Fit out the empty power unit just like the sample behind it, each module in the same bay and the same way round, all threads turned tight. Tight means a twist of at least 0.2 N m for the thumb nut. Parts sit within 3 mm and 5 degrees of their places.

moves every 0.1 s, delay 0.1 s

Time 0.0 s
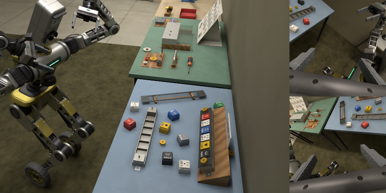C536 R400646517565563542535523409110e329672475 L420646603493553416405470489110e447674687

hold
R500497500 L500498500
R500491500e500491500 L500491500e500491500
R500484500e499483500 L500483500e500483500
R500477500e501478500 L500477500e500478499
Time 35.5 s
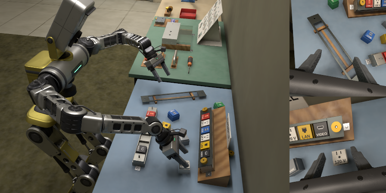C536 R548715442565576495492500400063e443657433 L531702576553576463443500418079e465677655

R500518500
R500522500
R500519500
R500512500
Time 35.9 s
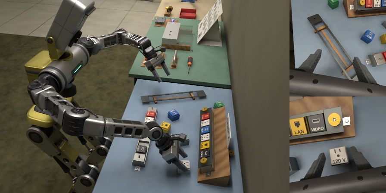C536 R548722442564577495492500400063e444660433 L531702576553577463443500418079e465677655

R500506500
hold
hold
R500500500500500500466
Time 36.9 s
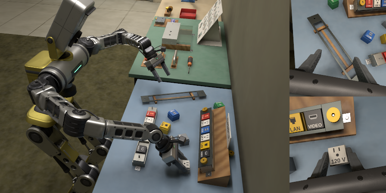C536 R548725442564577495492500400043e445662434 L531702576553576463443500418079e465677655

R498485502
R489478511500501500500
R479477522500502500500e486476493
R469483533500502500500
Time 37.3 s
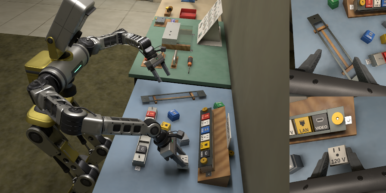C536 R545718445564577494491500400043e443658432 L531702576553577463443500418079e465677655

R461492541500502500500
R458496545500503501500
R457497546500503501500
R458497546500503500500e497490501
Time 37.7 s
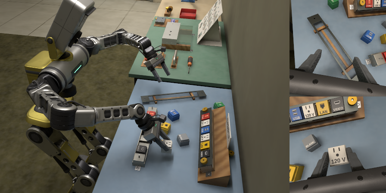C536 R528714463564577492487500401043e436650429 L531702576553576463443500418079e465677655

R458497545500503500500e502490505
R462500541500502501500e507493507
R468504534500502501500e510497508
R481510521
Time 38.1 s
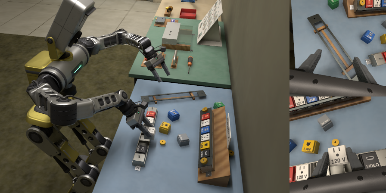C536 R510713481564576489484500401043e436647430 L531702576553576463443500418079e465677655

R493513509
R499510502
hold
hold
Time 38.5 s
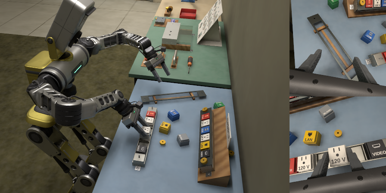C536 R507717484563577489483500401043e440648432 L531702576553577463443500418079e465677655

hold
R501501500
R501503500
R501505500
R500505500
R500505500
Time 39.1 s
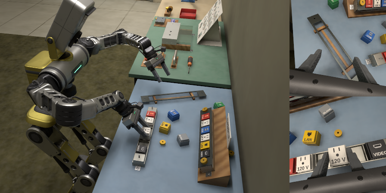C536 R507719484563577489483500401043e440649432 L531702576553576463443500418079e465677655

R500505500
R500505500
R500505500
R500505500
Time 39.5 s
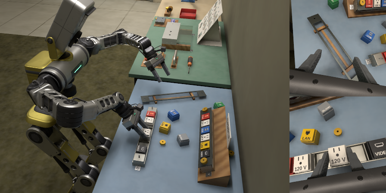C536 R507721484563577489483500401043e441650432 L531702576553576463443500418079e465677655

R500505499
R500505500
R500505500
hold
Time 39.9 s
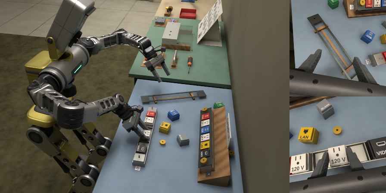C536 R507723484563577489483500401043e441652432 L531702576553576463443500418079e465677655

R500502499
R500502499500500500500
hold
hold
R500500500
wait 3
R500500500500500500514
hold
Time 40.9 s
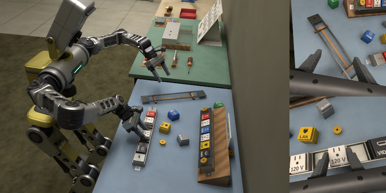C536 R507723484563576489483500401043e441652432 L531702576553577463443500418079e465677655

hold
hold
R500498500
R500493500
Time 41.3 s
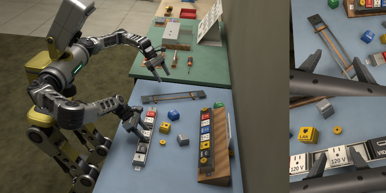C536 R507723484563576489483500401057e441652432 L531702576553576463443500418079e465677655

R503485502500499500500
R508474508500496500500
R517470519500491500503
R529479533500484500500e515487518
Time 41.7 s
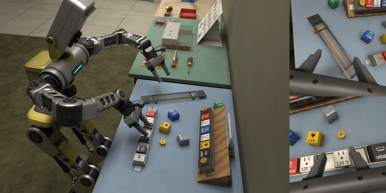C536 R510715487564576492487500401057e440649432 L531702576553576463443500418079e465677655

R537490543500479500500e523493525
R541496547500477500500e526500527
R541498548500476500500e527505529
R541498548500476500500e526508531
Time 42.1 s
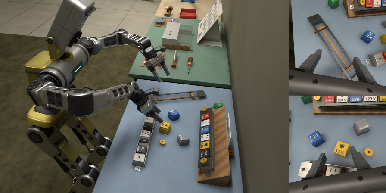C536 R526710505563577511518500402060e449646442 L531702576553576463443500417079e465677655

R538500546501477500503e525513532
R533503540501480500500
R525507530500485499500
R514512515500492499500
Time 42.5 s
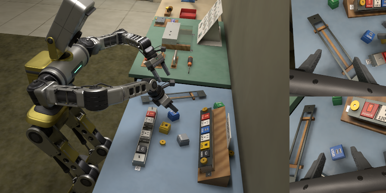C536 R541711524556577531548500412063e459651456 L531702576553577463444500417079e465677655

R504513504
R501507500
hold
hold
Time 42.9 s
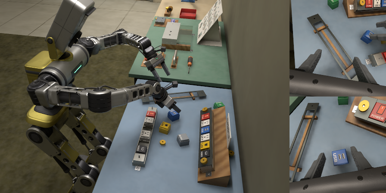C536 R543714527555577533552500414063e462656460 L531702576553576463443500418079e465677655

R499501500
hold
hold
R500504500
R500510500
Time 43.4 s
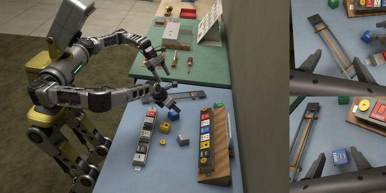C536 R543715527555577533552500414063e462656460 L531702576553576463443500418079e465677655

R500517500
R501521500
R500519500
R500513499
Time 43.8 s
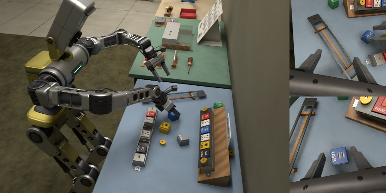C536 R543721527555577533552500414063e463659460 L531702576553577463443500418079e465677655

R500506499
R500502500
hold
R500500500500499500466
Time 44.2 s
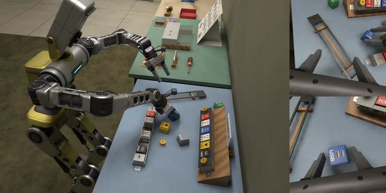C536 R543725527555577533552500414063e463661460 L531702576553576463443500418079e465677655

hold
hold
hold
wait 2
R500492500
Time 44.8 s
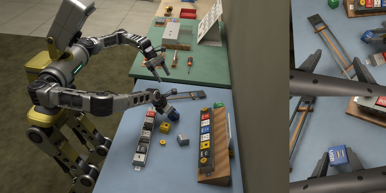C536 R543725527555577534552500415044e463661460 L531702576553576463443500418079e465677655

R499484499
R492473494500495500500
R482467486500487500500
R469472475500477500500
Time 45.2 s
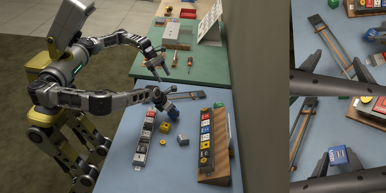C536 R541718526554577535555500416044e462658458 L531702576553576463443500418079e465677655

R456485466500469501500
R450492461501465501500
R449494460501464500500
R453497463500466500500
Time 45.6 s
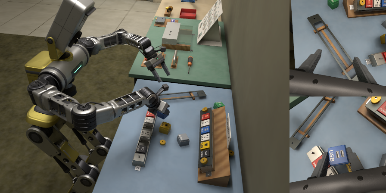C536 R525710512535577554584500445044e449661438 L531702576553576463443500418079e465677655

R460501469500471500500
R475508481500483501500
R490514492500493501500
R498511499
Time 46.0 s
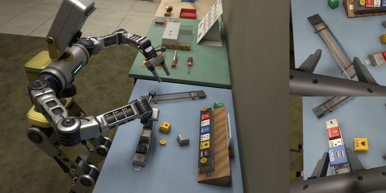C536 R509710498512576563598499481044e439667428 L531702576553576463443500418079e465677655

hold
hold
hold
R500501500
R499503500
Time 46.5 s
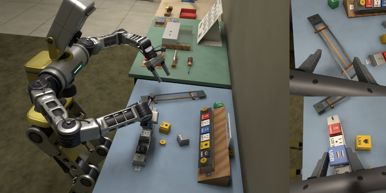C536 R508713498511577563599500483044e439669428 L531702576553577463443500418079e465677655

R499505500
R500506500
R500506500
R500505500
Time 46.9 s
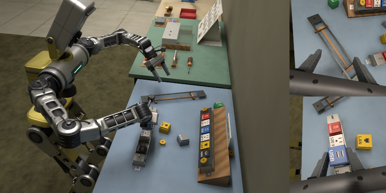C536 R508714498511577563599500483044e439670428 L531702576553576463443500418079e465677655

R500505500
R500505500
R500505500e500499500
R500505500e500498500
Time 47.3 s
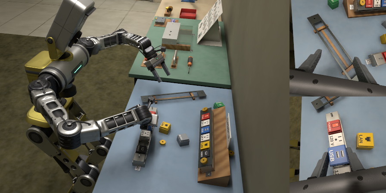C536 R508717498511577563599500483044e439671428 L531702576553576463443500418079e465677655

R500504500
R500505500
R501505500
R501505500
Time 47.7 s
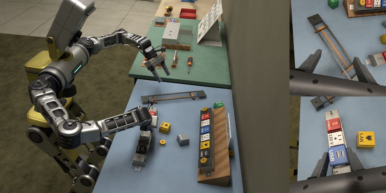C536 R508719498511577563599500483044e439671428 L531702576553576463443500418079e465677655

R500505500
R499505500
R500505500
R500505500
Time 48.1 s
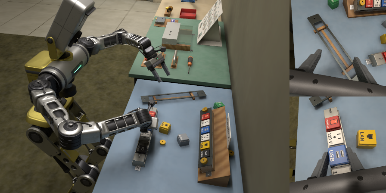C536 R508721498511577563599500483044e439672429 L531702576553577463443500418079e465677655

R500505500
R500505500
R500504500
hold
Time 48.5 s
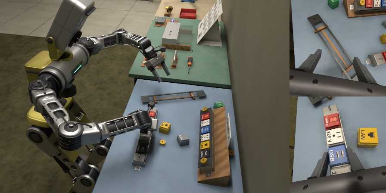C536 R508723498511577563599500483044e439673429 L531702576553576463443500418079e465677655

hold
R500500500
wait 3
R500500500500500500514
hold
hold
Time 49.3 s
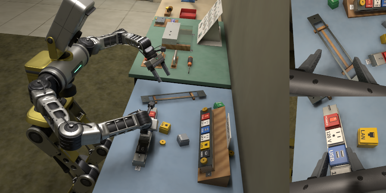C536 R508723498511577563599500483055e439673429 L531702576553577463443500418079e465677655

hold
R500498500
R500492500
R505484501500502500500
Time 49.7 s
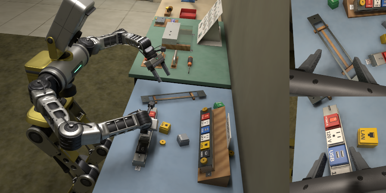C536 R508723498511577563599500483058e439673429 L531702576553576463443500418079e465677655

R517474504500506500503
R530474507500510500505
R542488508500514500500
R544501508500515500500
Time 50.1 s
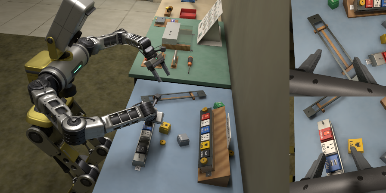C536 R517713500518576562596500472063e443669431 L531702576553576463443500418079e465677655

R533505506500512500500
R519503504500507500500
R508502501
hold
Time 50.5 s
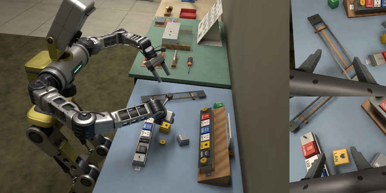C536 R530714503526577559591501459063e450668439 L531702576553577463443500418079e465677655

hold
R500500500
R500501500
R501505500
R501512499
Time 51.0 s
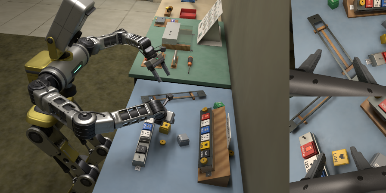C536 R530715503526577559591500459063e451669439 L531702576553576463443500418079e465677655

R500520499
R500522500500501499500
R500517501
R500510500500500500500
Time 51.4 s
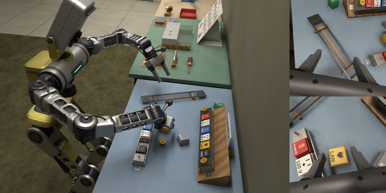C536 R530723503527576559591500458063e451672439 L531702576553577463443500418079e465677655

R500504500
R500501500
R500500500500500500467
hold
